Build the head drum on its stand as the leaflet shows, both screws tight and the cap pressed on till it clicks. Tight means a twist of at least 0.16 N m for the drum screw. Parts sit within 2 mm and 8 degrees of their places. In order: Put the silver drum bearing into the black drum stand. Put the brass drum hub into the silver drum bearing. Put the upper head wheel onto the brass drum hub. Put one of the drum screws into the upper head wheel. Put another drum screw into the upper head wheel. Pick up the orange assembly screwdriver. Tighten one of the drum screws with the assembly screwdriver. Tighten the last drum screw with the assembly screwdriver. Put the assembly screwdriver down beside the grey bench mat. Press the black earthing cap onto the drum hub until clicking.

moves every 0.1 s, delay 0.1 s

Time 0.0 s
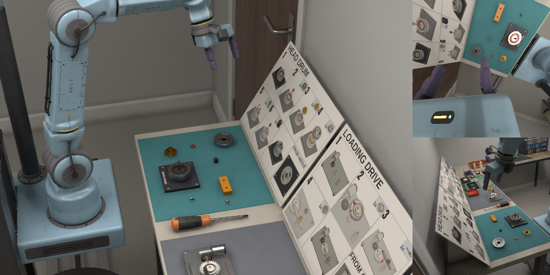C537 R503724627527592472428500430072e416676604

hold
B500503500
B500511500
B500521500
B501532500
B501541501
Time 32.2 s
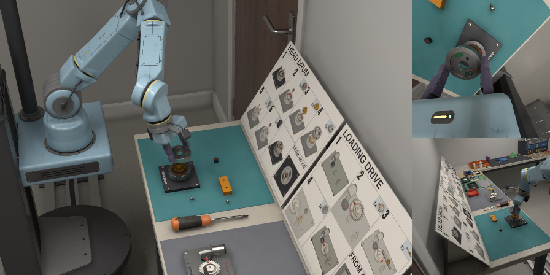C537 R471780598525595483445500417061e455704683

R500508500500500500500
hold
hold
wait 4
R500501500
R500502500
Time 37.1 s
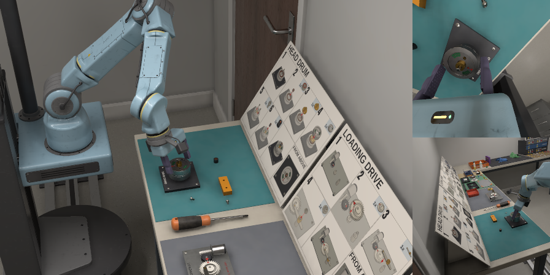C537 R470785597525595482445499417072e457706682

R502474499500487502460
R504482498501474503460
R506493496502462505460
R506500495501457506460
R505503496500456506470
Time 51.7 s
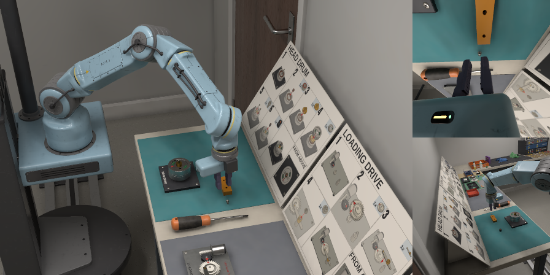C537 R509789581504600492595499533018e461717649

R505515495495512499500
R501510498498505500500
hold
R500501501
hold
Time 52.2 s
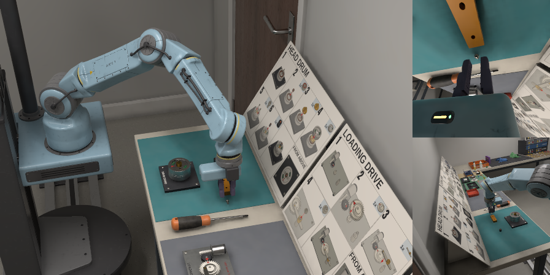C537 R510793579503599486598500521018e464720651

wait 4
R500501500
R500503500
R499504500500501500500
R499505501
R499505501500501500500
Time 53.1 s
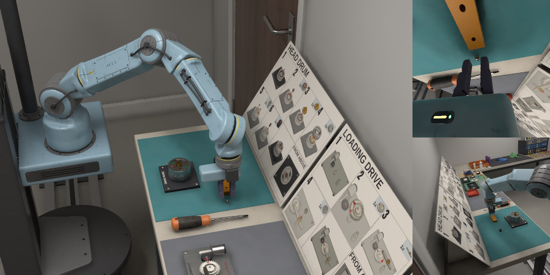C537 R510795579503599486598500520018e464721651

R499505500500501500500
R499505500500501500500
R499505501500501500500
R499504500500501500500
R500503499
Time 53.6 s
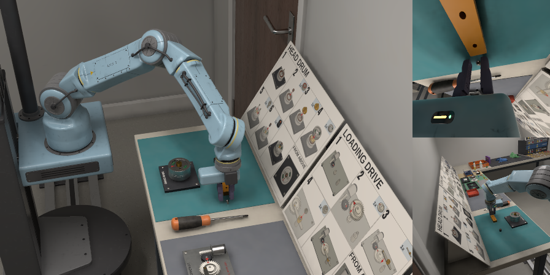C537 R509798580503599486598500518018e464721651

R500502498
R500502498
R500502497
R500502497
R500500500
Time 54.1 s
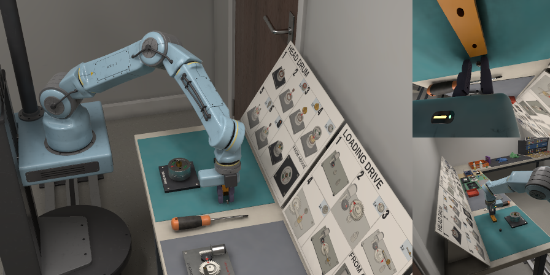C537 R509799579502599486598500518018e465722650

hold
hold
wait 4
R500499500500500500482
hold
hold
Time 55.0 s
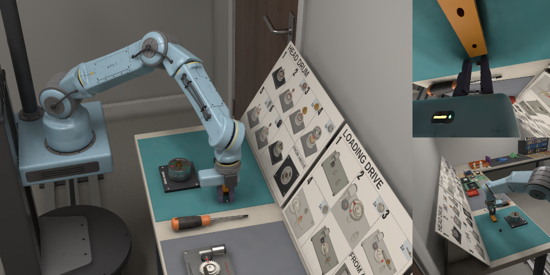C537 R509798579502599486598500518012e465722650

hold
hold
hold
hold
hold
